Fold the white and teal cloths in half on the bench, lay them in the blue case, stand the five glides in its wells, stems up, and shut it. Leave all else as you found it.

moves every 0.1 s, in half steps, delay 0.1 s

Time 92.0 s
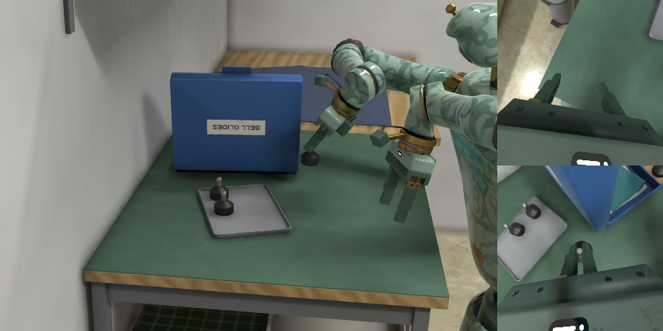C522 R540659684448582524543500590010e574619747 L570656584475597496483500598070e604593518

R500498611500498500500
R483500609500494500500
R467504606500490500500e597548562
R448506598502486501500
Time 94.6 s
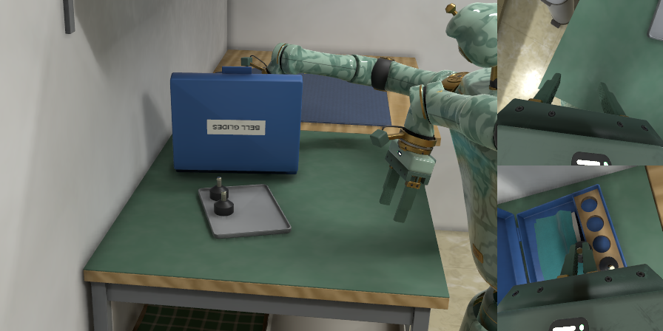C522 R496666744443582505509500600010e596635764 L570656584475597496483500598070e604593518

R490512558
R493514552
R494520535
R499528517
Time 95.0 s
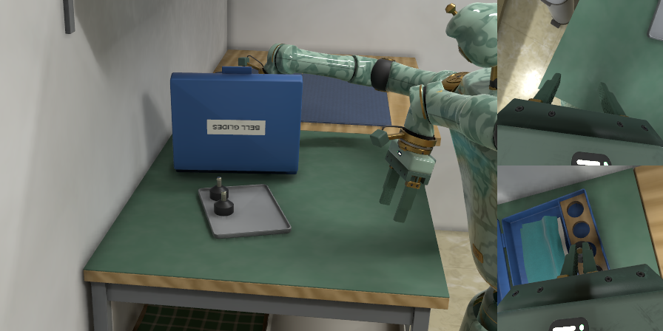C522 R494670756443582505509500600010e597636764 L570656584475597496483500598070e604593518

R500530506
R502524501
R502512501
hold
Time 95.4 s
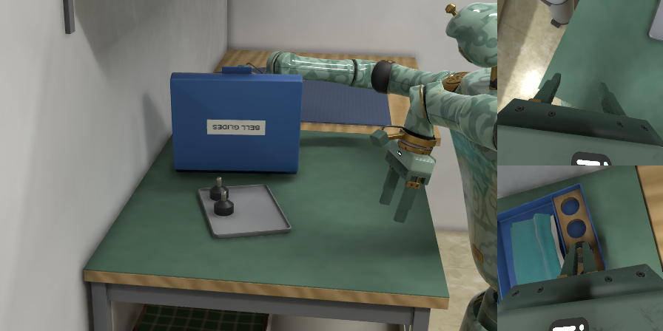C522 R494675756443582505509500600010e597637764 L570656584475597496483500598070e604593518

hold
R501498498
hold
R501502498
R500506500500500500517
R500506500
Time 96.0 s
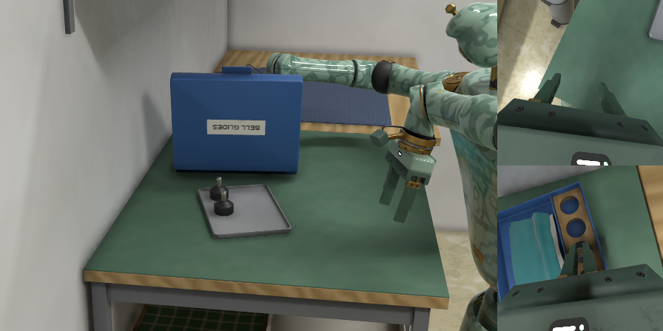C522 R494676756443582505509500600022e597638764 L570656584475597496483500598070e604593518

hold
hold
R503494500
R503478500
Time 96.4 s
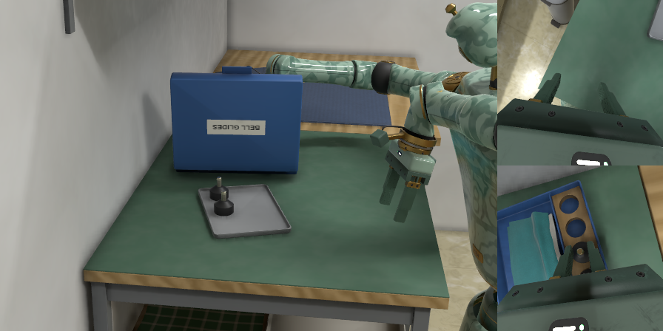C522 R494676756443582505509500600027e597638764 L570656584475597496483500598070e604593518

R504458498
R516448487500504500500
R535452472500508500500
R559468453500514500500
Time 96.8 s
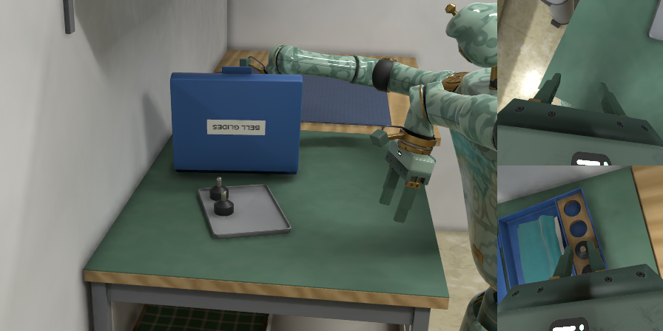C522 R496668755443582506511500599027e598636764 L570656584475597496483500598070e604593518

R576484436500518500500
R586494426501520498500
R586496424500520497500
R583496424498520499500
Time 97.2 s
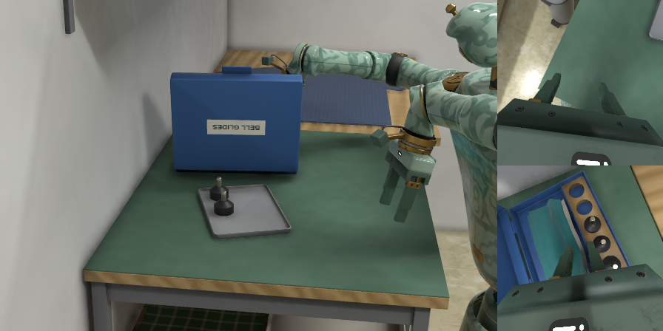C522 R511665742444581514523500597027e605633768 L570656584475597496483500598070e604593518

R582496422498520499500
R580496418500520497500e481494494
R575496414500520497500
R571496411500520497500
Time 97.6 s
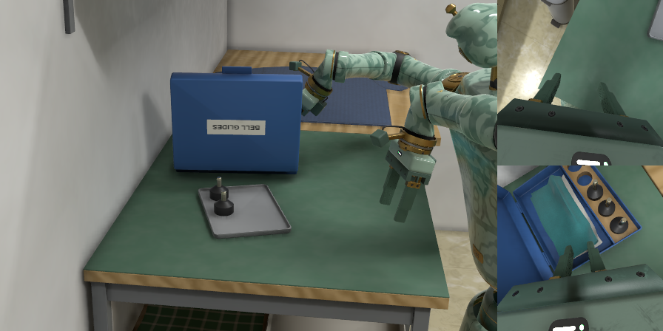C522 R530663723447582522539500592027e604632767 L570656584475597496483500598070e604593518

R566498407500520497500
R553496401501520498500
R537496395500518500500
R518496389500516500500
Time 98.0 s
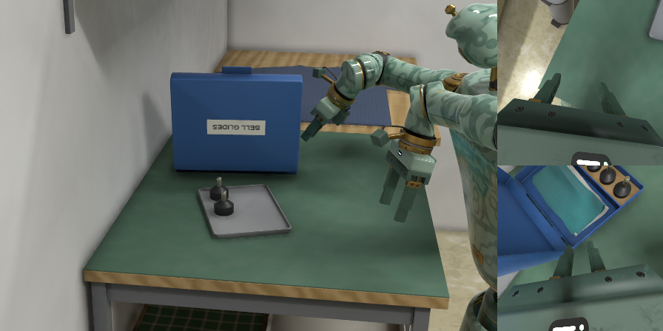C522 R540663706450582528550500587027e591631761 L570656584475597495483500598070e604593518

R502498386500516497500e395422392
R485496388500516497500
R476496390500514500500
R467498393500512500500
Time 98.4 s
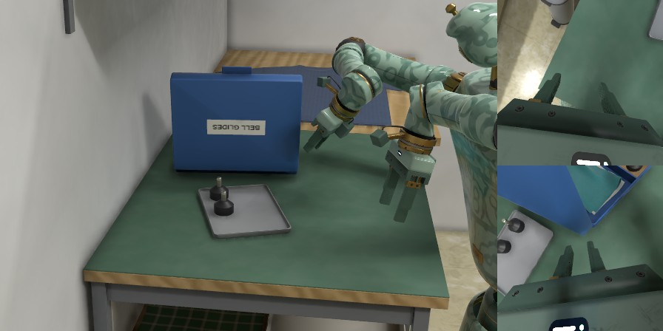C522 R539662681454582535560500580027e566615734 L570656584475597495483500598070e604593518

R456498397498510499500
R444498405498508499500e464488401
R431500412497506500500
R417502424497504500500
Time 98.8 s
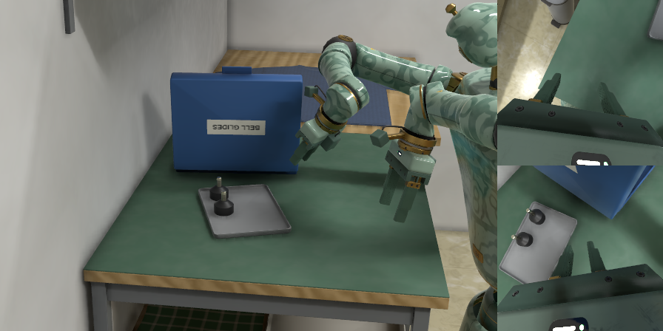C522 R528662661457582539566499575027e557611712 L570656584475597495483500598070e604593518

R407504437497502500500
R399504448
R397506457
R398508466
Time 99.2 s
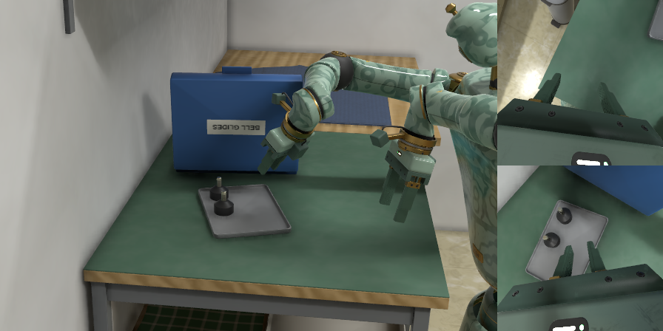C522 R507663649458582539567499574027e554620697 L570656584475597495483500598070e604593518

R403508475
R415506483
R429504487500496503500
R458504493
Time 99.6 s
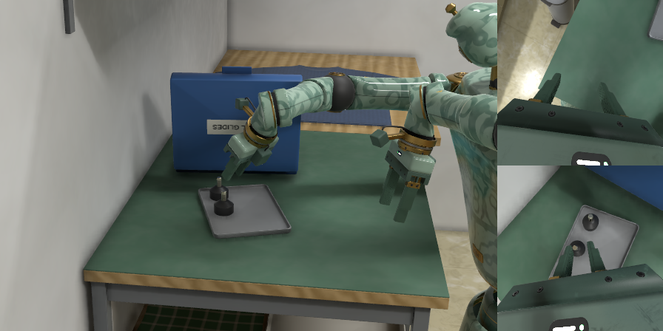C522 R491664645459582539567499574027e553626686 L570656584475597496483500598070e604593518

hold
hold
hold
hold
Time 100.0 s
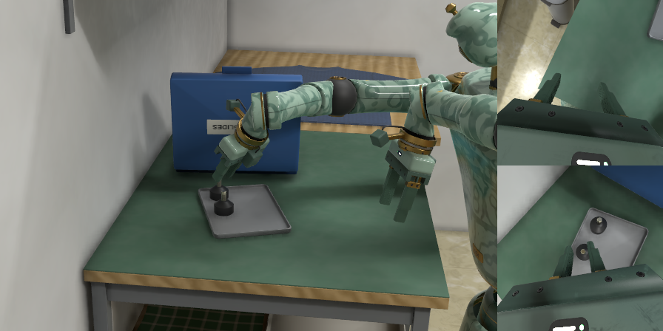C522 R488664644457582538566500575027e554628682 L570656584475597496483500598070e604593518

hold
R500498503
hold
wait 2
R502528501
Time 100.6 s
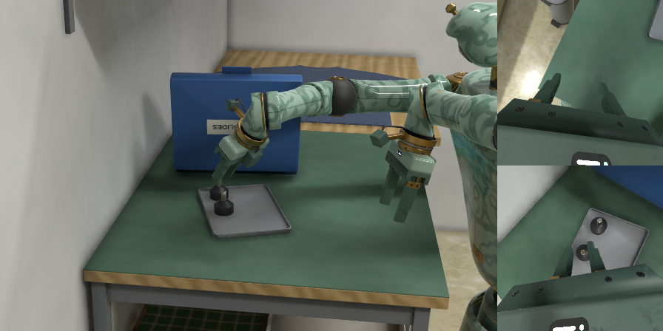C522 R488664644457582538566500575027e554628682 L570656584475597496483500598070e604593518

R503554503
R502560501
R502544501
R503526500
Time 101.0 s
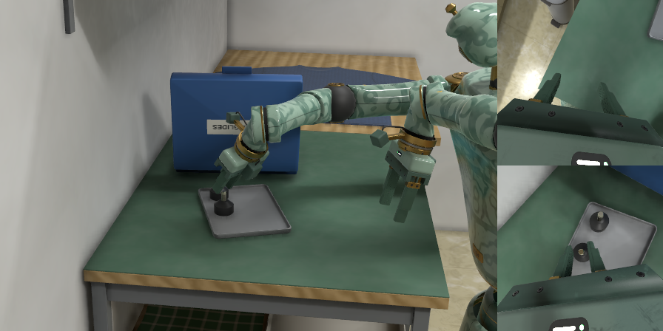C522 R488674644457582538566500575027e554634683 L570656584475597496483500598070e604593518

R503512500
hold
hold
R500498500500500500473
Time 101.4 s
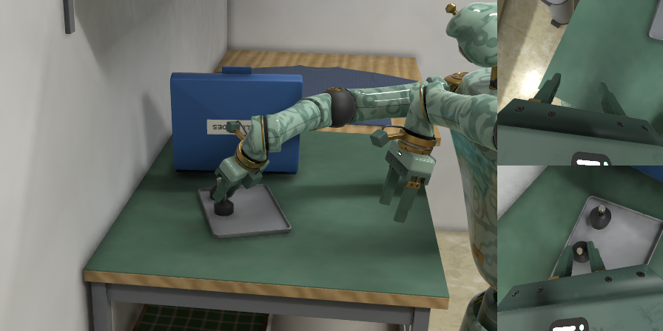C522 R488677644457582538566500575027e554635683 L570656584475597496483500598070e604593518

hold
hold
hold
R502494501
R502472501
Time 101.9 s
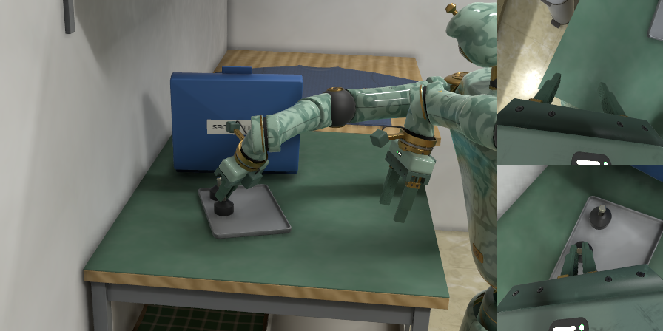C522 R488677644457582538566500575009e554635683 L570656584475597496483500598070e604593518

R503448500
R510426501
R521420503
R553442511
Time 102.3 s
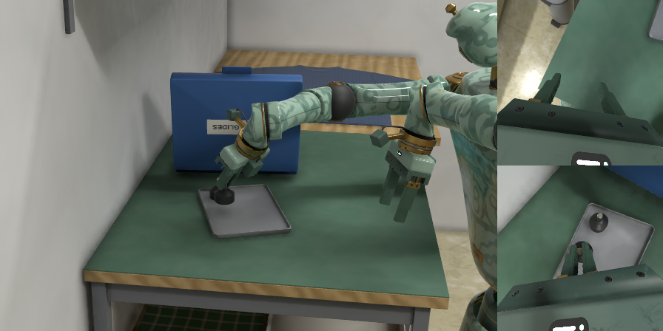C522 R489668644457582538566500575009e554630683 L570656584475597496483500598070e604593518

R585472520500500500500
R606492530500498500500
R614498536
R614502542501500496500
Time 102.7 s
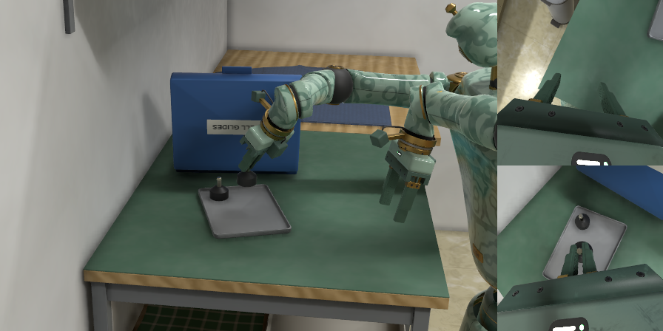C522 R506660649454581536564502576009e554620700 L570656584475597496483500598070e604593518

R612504551501498496500
R606502561501496496500
R595502573501494496500
R578502587501494496500
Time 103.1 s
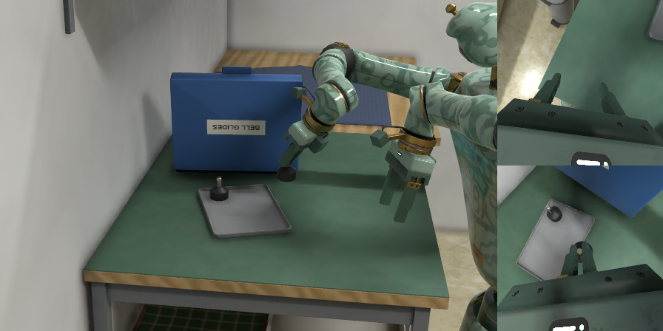C522 R526660658454581535562501578009e557613712 L570656584475597496483500598070e604593518

R562504600500492497500e541508606
R546504610501490498500e552526618
R533504612501488498500e565540621
R521502615501488498500e581552621
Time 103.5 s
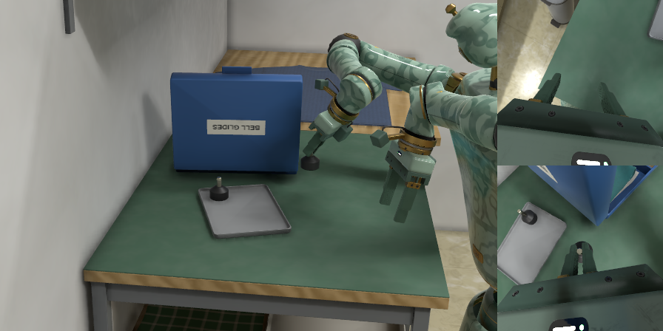C522 R539661678453582532557501582009e566613733 L570656584475597496483500599070e604593518

R511502617501488498500
R494504618500488500500
R478506612502486501500
R454506603502486501500
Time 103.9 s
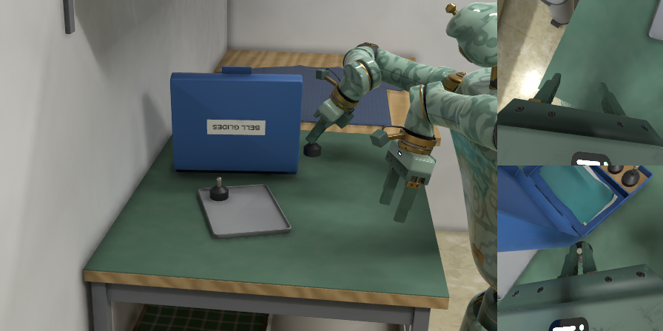C522 R540661701451583527549501587009e585625757 L570656584475597496483500599070e604593518

R432504592502486501500
R416504581502484501500
R407504573500484503500
R403504565500484503500
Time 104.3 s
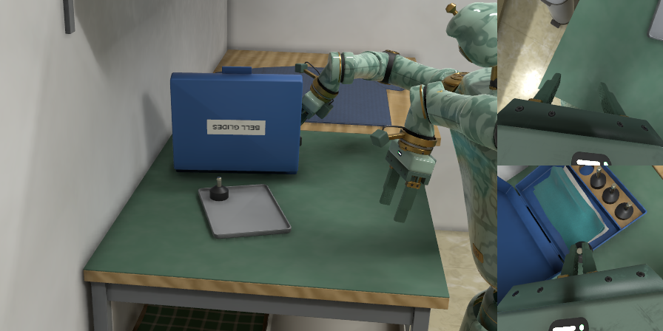C522 R527663721448583523540500592009e599631765 L570656584475597496483500598070e604593518

R400504559500484503500
R396506554500484503500
R395506552499486502500
R399504548499486502500
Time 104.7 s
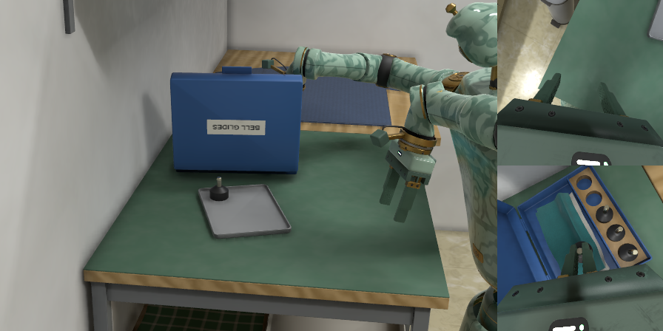C522 R504665735446583516528500596009e594634763 L570656584475597496483500598070e604593518

R404504542500486503500e448504469
R416504534500488503500
R431502525500492503500
R460500513500496503500
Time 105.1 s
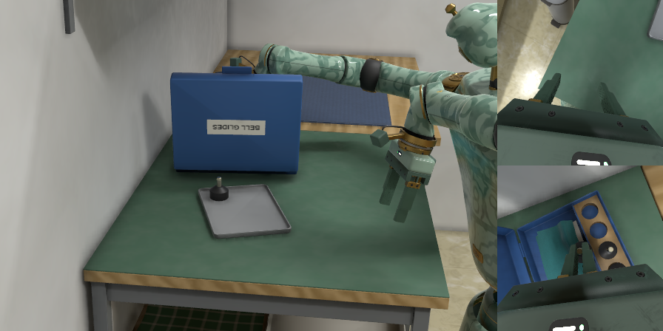C522 R487666743445583511520500598009e586635758 L570656584475597496483500598070e604593518

hold
hold
hold
hold
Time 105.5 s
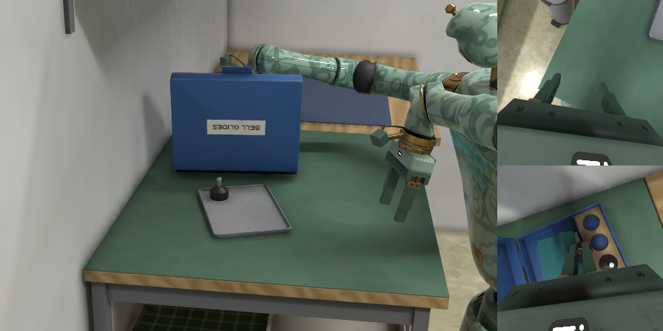C522 R482666745444582511518500598009e583635755 L570656584475597496483500598070e604593518

hold
hold
R500496497
hold
hold
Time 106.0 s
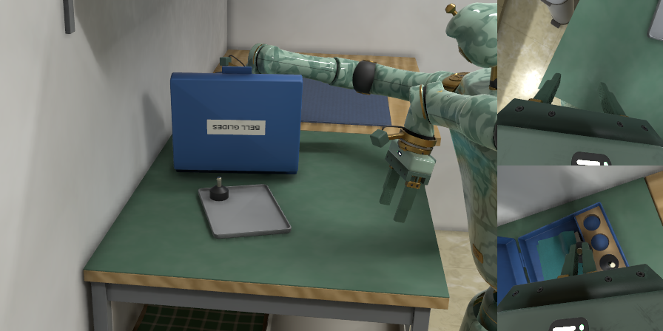C522 R482666744444582510518500598009e582635755 L570656584475597496483500598070e604593518

hold
R496504523
R491508548
R490512558
R491516550
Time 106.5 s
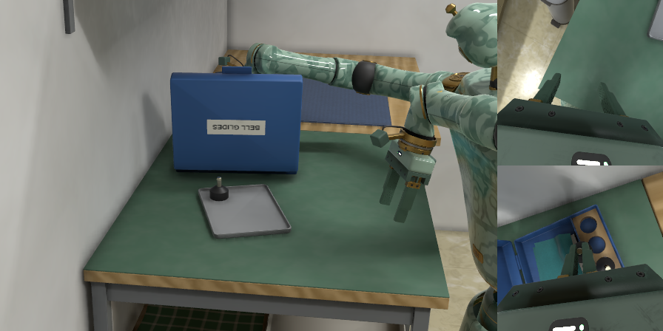C522 R481667749444582510518500598009e582636755 L570656584475597496483500598070e604593518

R494522535
R499528517
R500528506
R502524501
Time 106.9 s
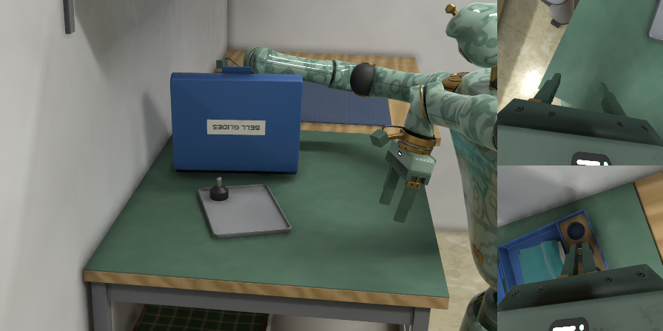C522 R479673757444582510518500598009e582638755 L570656584475597496483500598070e604593518

R502514501
hold
hold
hold
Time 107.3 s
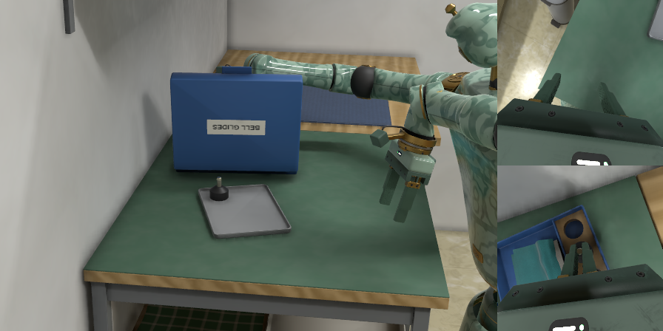C522 R479675757444582510518500598009e582639755 L570656584475597496483500598070e604593518

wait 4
R502502501
R502506501500500500518
hold
hold
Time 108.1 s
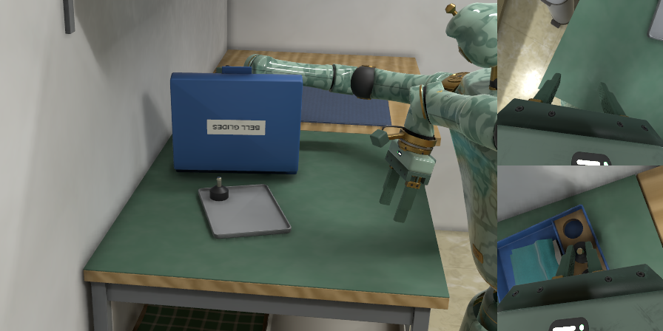C522 R479676757444582510518500598027e583639755 L570656584475597496483500598070e604593518

R501498498
R501496498
R501478498
R504458498
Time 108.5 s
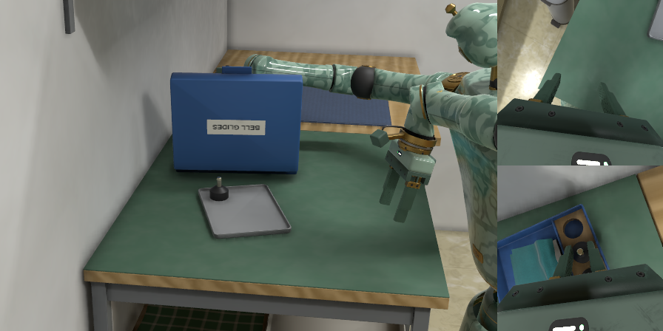C522 R479676757444582510518500598027e583639755 L570656584475597496483500598070e604593518

R519448490499502502500
R538454477500506500500
R564468462500510500500
R584484448500512500500
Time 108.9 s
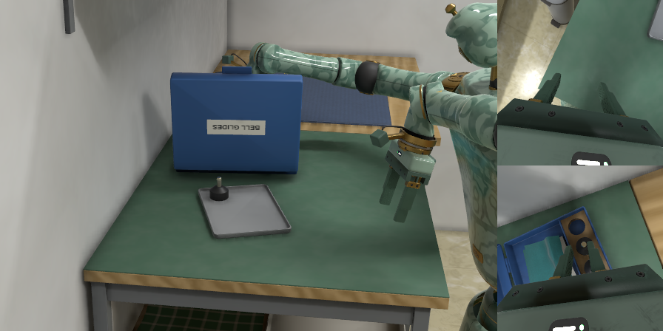C522 R484666754444582512521500598027e585636757 L570656584475597496483500598070e604593518

R596494440498514499500
R596496437500514497500
R594496436500514497500
R594496433500516497500
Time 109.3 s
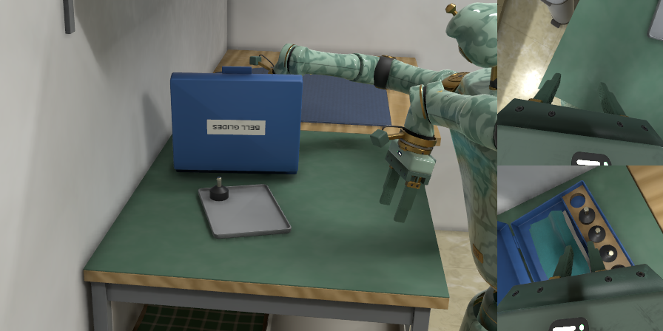C522 R506664740445582518531500595027e599634765 L570656584475597496483500598070e604593518

R592496432500516497500
R591498430500516497500
R588496428498516499500
R585496425498516499500e482488493
